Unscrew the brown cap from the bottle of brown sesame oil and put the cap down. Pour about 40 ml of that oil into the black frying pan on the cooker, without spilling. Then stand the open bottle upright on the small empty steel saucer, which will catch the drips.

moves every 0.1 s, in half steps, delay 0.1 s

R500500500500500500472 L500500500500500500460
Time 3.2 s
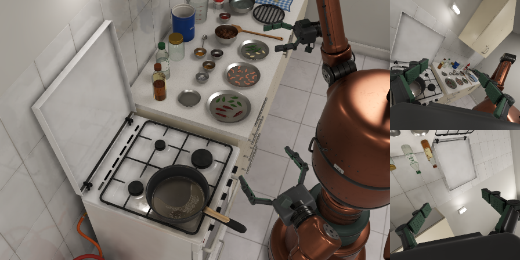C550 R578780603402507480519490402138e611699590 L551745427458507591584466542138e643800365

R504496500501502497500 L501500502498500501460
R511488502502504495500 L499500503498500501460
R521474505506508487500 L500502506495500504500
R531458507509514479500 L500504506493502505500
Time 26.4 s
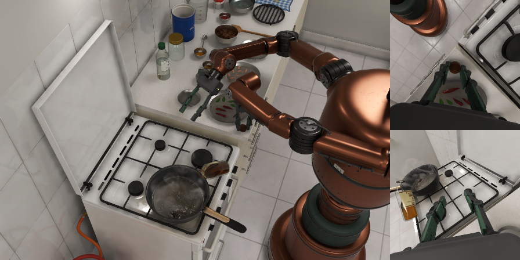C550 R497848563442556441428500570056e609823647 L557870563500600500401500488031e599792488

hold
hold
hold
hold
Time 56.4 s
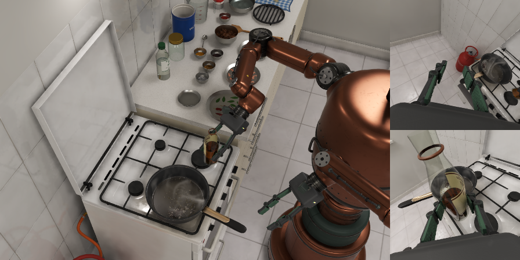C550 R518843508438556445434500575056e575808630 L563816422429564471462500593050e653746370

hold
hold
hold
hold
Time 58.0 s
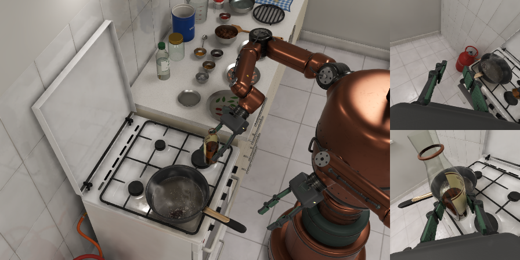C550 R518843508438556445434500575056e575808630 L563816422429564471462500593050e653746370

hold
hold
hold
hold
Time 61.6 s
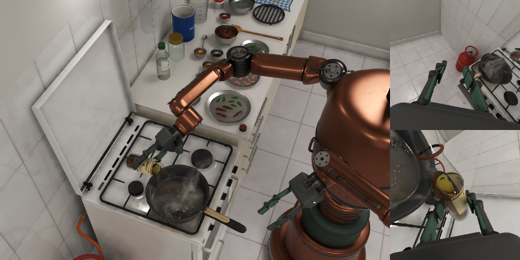C550 R451849494428556458454417468056e549802593 L563816422429564471462500593050e653746370

R494502490520484512500
R495500491517486511500
R495498491514490508500
R499500496510494505500
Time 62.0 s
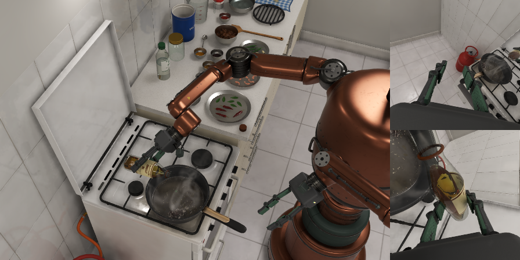C550 R450849493428556458463419455056e548801591 L563816422429564471462500593050e653746370

R499498498
hold
hold
hold
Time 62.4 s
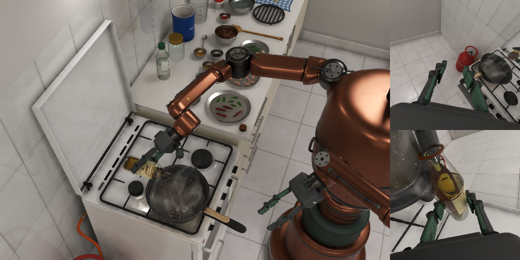C550 R449850492428556459465420452056e548800590 L563816422429564471462500593050e653746370

hold
hold
hold
hold
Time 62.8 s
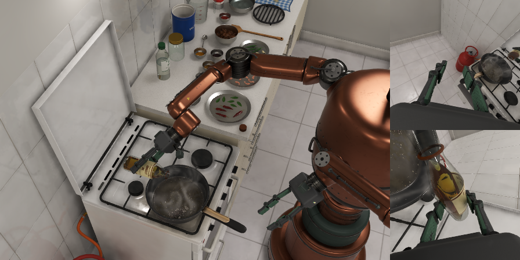C550 R449850492428556459465420452056e548800590 L563816422429564471462500593050e653746370

hold
hold
hold
hold
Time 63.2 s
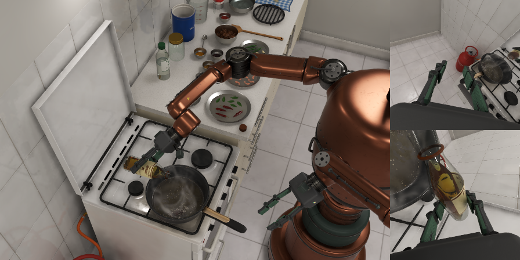C550 R449850492428556459465420452056e548800590 L563816422429564471462500593050e653746370

hold
hold
hold
hold
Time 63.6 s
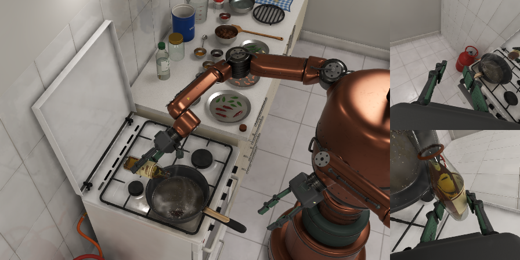C550 R449850492428556459465420452056e548800590 L563816422429564471462500593050e653746370

hold
hold
hold
hold
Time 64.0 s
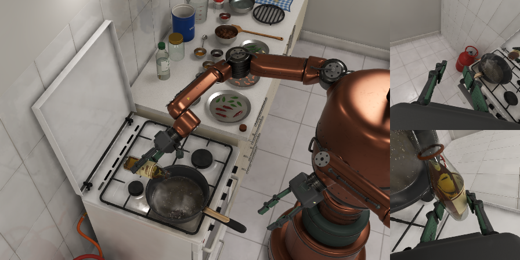C550 R449850492428556459465420452056e548800590 L563816422429564471462500593050e653746370

hold
hold
hold
hold
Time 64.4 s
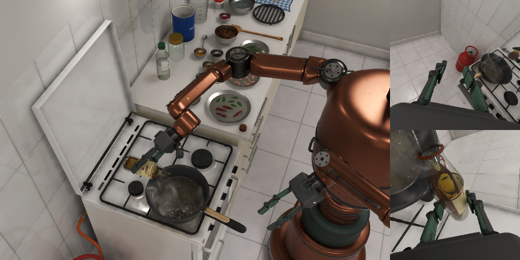C550 R449850492428556459465420452056e548800590 L563816422429564471462500593050e653746370

hold
hold
hold
hold
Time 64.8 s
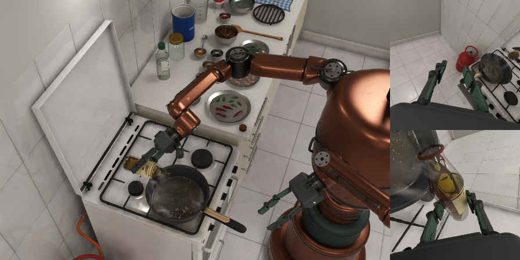C550 R449850492428556459465420452056e548800590 L563816422429564471462500593050e653746370

hold
hold
hold
hold
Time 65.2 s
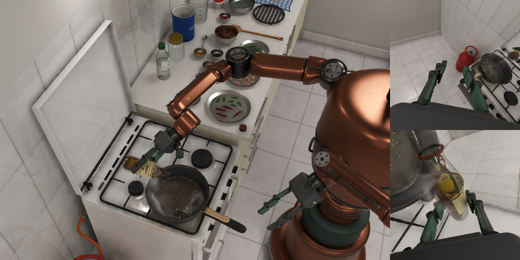C550 R449850492428556459465420452056e548800590 L563816422429564471462500593050e653746370

hold
hold
hold
hold
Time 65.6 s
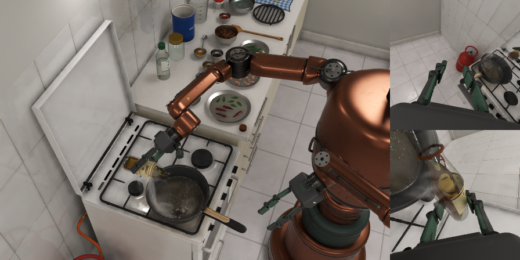C550 R449850492428556459465420452056e548800590 L563816422429564471462500593050e653746370

hold
hold
hold
hold
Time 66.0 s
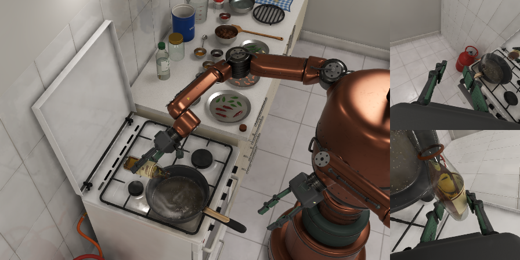C550 R449850492428556459465420452056e548800590 L563816422429564471462500593050e653746370

hold
hold
hold
hold
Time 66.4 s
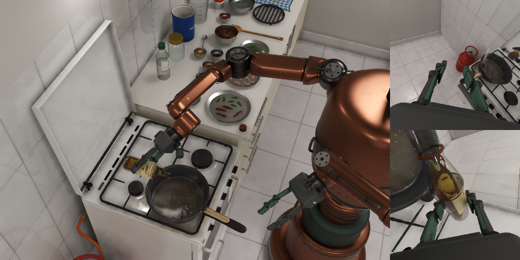C550 R449850492428556459465420452056e548800590 L563816422429564471462500593050e653746370

hold
hold
hold
hold
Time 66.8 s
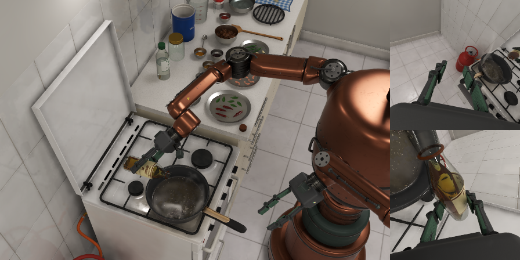C550 R449850492428556459465420452056e548800590 L563816422429564471462500593050e653746370

hold
hold
hold
hold
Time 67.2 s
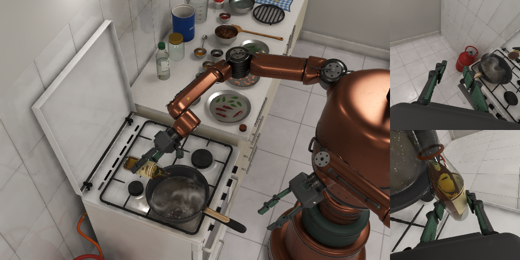C550 R449850492428556459465420452056e548800590 L563816422429564471462500593050e653746370

hold
hold
hold
hold
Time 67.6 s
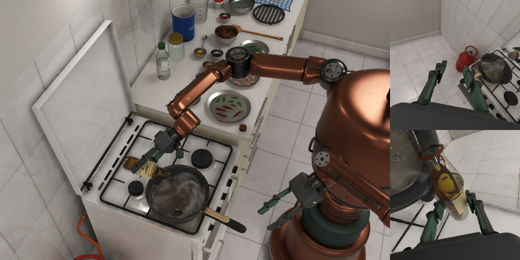C550 R449850492428556459465420452056e548800590 L563816422429564471462500593050e653746370

hold
hold
hold
hold
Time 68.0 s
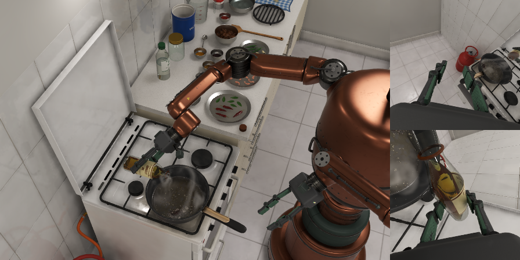C550 R449850492428556459465420452056e548800590 L563816422429564471462500593050e653746370

hold
hold
hold
R499498498503496503500
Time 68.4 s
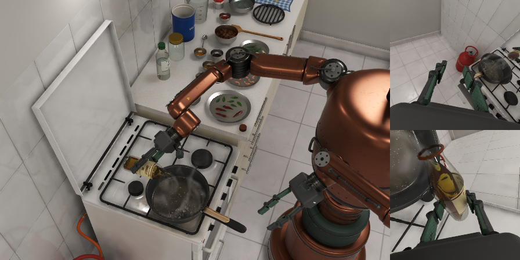C550 R449850492428556459465420452056e548800590 L563816422429564471462500593050e653746370

R498498494508492505500
R496498491514488508500
R496496489516488509500
R496496489516488509500
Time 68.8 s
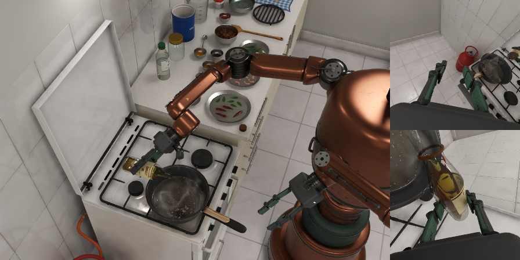C550 R449850491429556458470421446056e547800589 L563816422429564471462500593050e653746370

R496496491514490508500
R497496493511492506500
R500496494508494503500
hold
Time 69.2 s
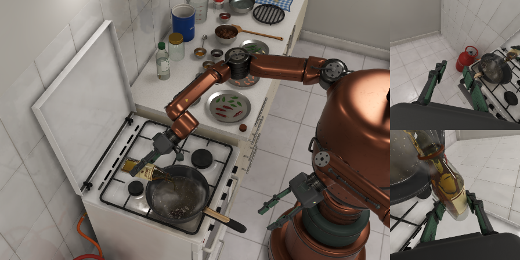C550 R448849490428556458477425438056e546799587 L563816422429564471462500593050e653746370

hold
hold
hold
hold
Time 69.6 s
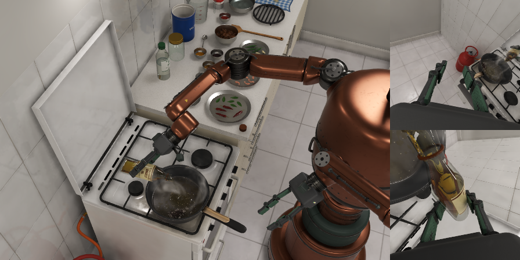C550 R448849489429556458478425437056e546799586 L563816422429564471462500593050e653746370

hold
hold
hold
hold
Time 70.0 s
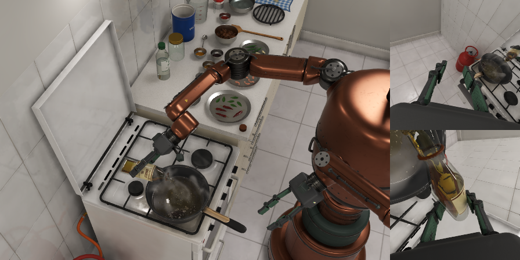C550 R448849489429556458478425437056e546799586 L563816422429564471462500593050e653746370

hold
hold
hold
R503498503495504498500
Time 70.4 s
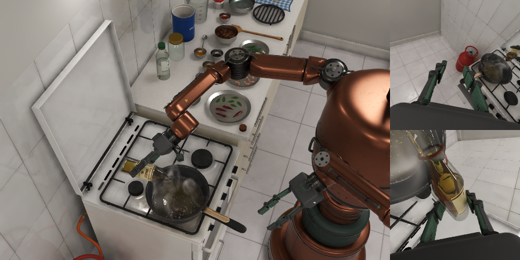C550 R448849489429556458478425437056e546799586 L563816422429564471462500593050e653746370

R505500507490508495500
R507500512484512491500
R510500515479516489500
R511498517475520486500
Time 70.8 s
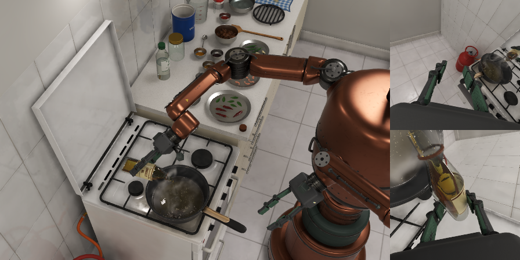C550 R449850491428556458472422443056e547799587 L563816422429564471462500593050e653746370

R513498518473522485500
R512496515475520486500
R511492513476516488500
R512492510475518486500
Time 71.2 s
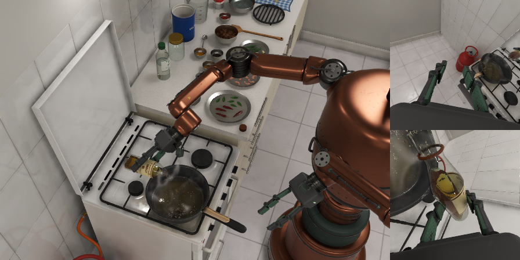C550 R450849494428556459459418460056e548801591 L563816422429564471462500593050e653746370

R513490512473522485500
R515488511469524482500
R516488513468526482500
R518488513468526482500
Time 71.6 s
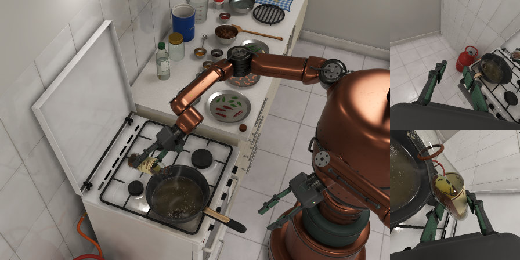C550 R453848495429556458447418480056e549803594 L563816422429564471462500593050e653746370

R518488514468526482500
R525486525468528484500
R530486540469530486500
R536488561470532488500
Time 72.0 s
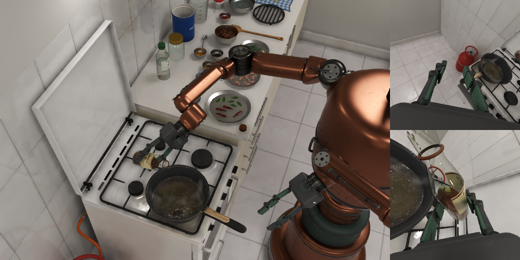C550 R456846499428556459437423506056e551805598 L563816422429564471462500593050e653746370

R541488574470534490500 L503498501
R543488584470534490500e540492570
R545488583470536490500
R546488585472536489500
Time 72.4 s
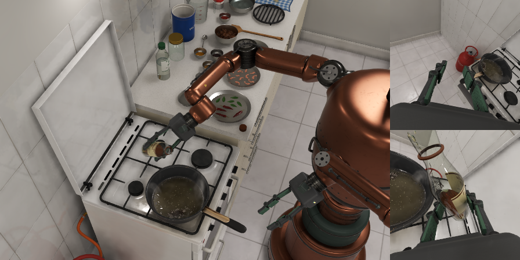C550 R463844512423554464436430532056e557805609 L563816422429564471462500593050e653746370

R547490583472536489500
R546490585473536491500
R544490588473536491500
R545492590473536491500
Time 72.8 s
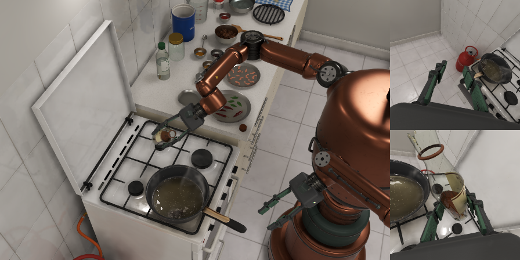C550 R471843526420553472442442557056e565803620 L563816422429564471462500593050e653746370

R544492592473536491500
R545496594473536491500
R544496597474536493500
R544500599474538493500e555448548
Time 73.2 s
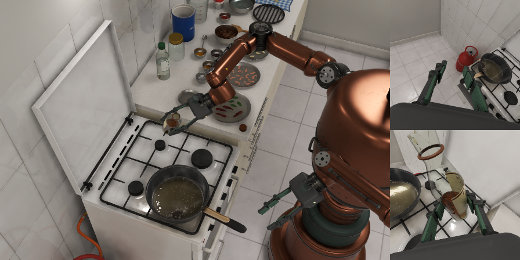C550 R478842543418554481454456577056e574799630 L563816422429564471462500593050e653746370

R546500602474538495500
R545504607474540495500
R545506611475540497500
R543510616475540497500
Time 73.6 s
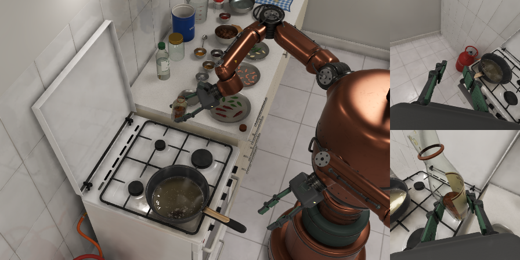C550 R486842561416554491472471592056e584789639 L563816422429564471462500593050e653746370

R542512621476540499500
R542514625478540498500
R542516627478540500500
R542518627478540500500
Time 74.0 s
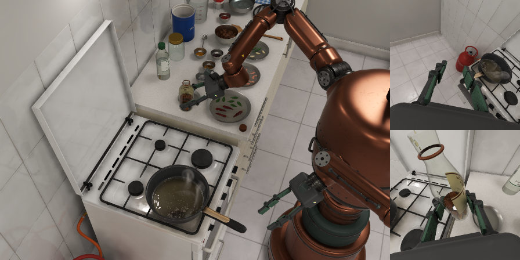C550 R493845582416554503494486599056e594772643 L563816422429564471462500593050e653746370

R541520624478540500500
R536516606483536500500
R528510584487528499500
R517506549494518500500
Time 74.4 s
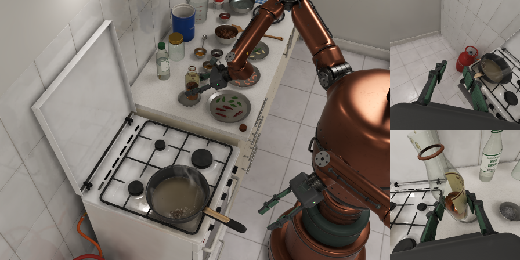C550 R499848602418555514516498599056e600753638 L564816422429564471462500593050e653746370

R507500523
hold
hold
R502498499
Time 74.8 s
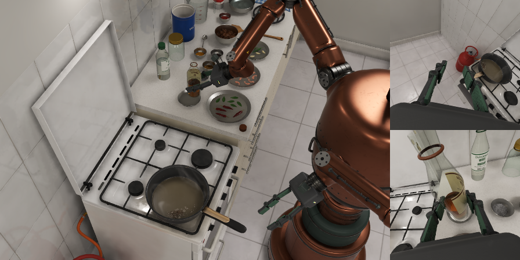C550 R500849607419556518522499598056e600750637 L563816422429564471462500593050e653746370

R500500500
R492506501
R480514503
R474522506
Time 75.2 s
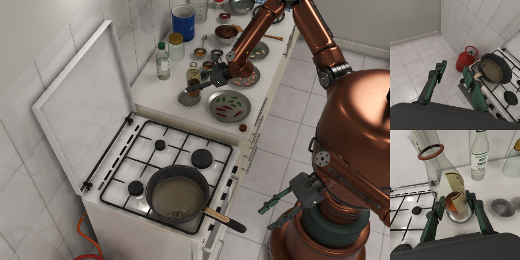C550 R500849607419556518522499598056e600751637 L564816422429564471462500593050e653746370

R474526506
R482528505
R490526502498500501500
R496526500
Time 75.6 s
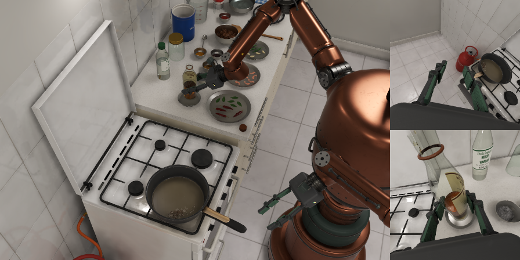C550 R495854608419556518522499598056e598759640 L563816422429564471462500593050e653746370

R500524500
R500516500
hold
hold
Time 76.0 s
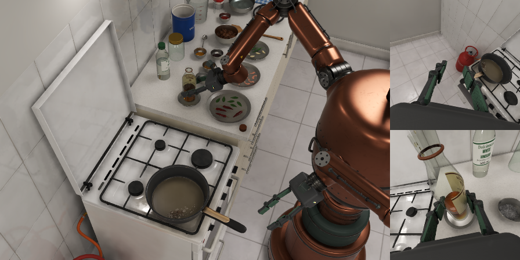C550 R495858608419556518522500598056e597764642 L563816422429564471462500593050e653746370

hold
R502500499
R502502499
hold
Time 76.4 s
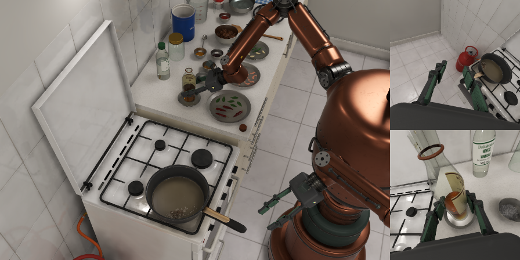C550 R495858608419556518522500598056e597764642 L563816422429564471462500593050e653746370

hold
hold
R500500500500500500538
hold
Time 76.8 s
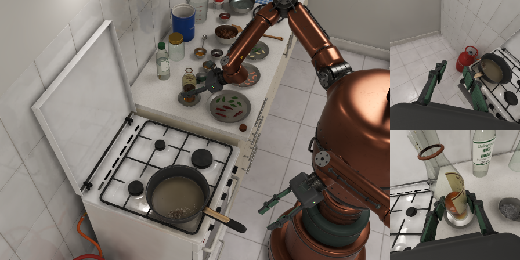C550 R495859608419556518522500598056e597765642 L563816422429564471462500593050e653746370

hold
hold
R502500499
hold
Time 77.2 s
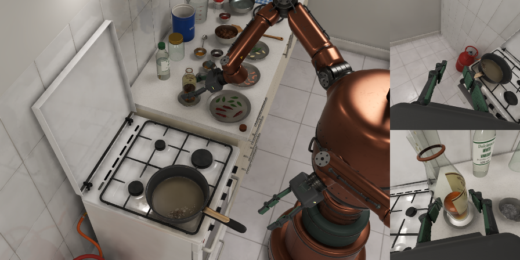C550 R495859608419556518522500598086e597765642 L563816422429564471462500593050e653746370

hold
hold
R502498499
R512492498
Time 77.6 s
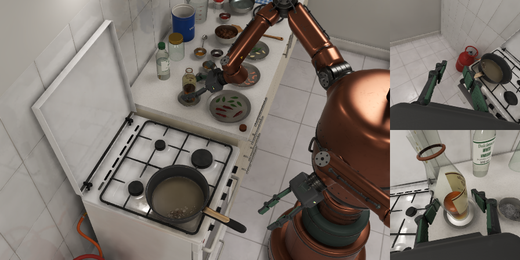C550 R495859608419556518522500598094e597765642 L564816422429564471462500593050e653746370

R526482494
R543470490
R555460487
R565454486
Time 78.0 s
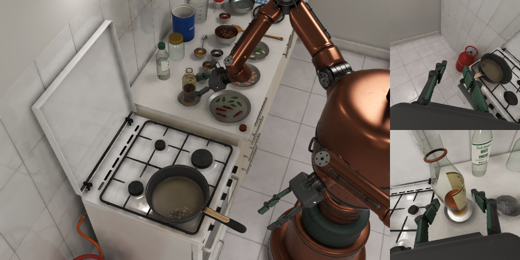C550 R500855607419556518522500598094e598759640 L563816422429564471462500593050e653746370

R569452484
R573450483
R573448483
R563456486
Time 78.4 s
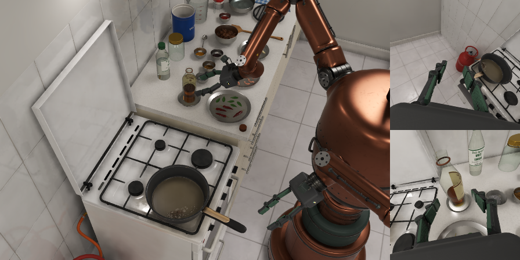C550 R512847604419555518521500598094e602744634 L563816422429564471462500593050e653746370

R547466488
R526484494
R510494498
hold
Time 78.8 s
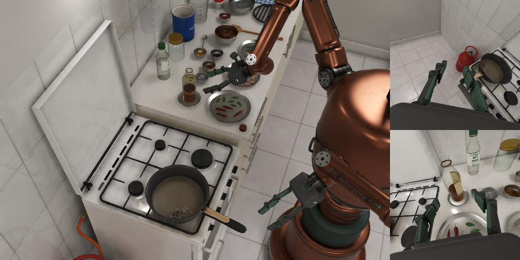C550 R520842603419556518522500598094e608734628 L564816422429564471462500593050e653746370

hold
hold
hold
hold
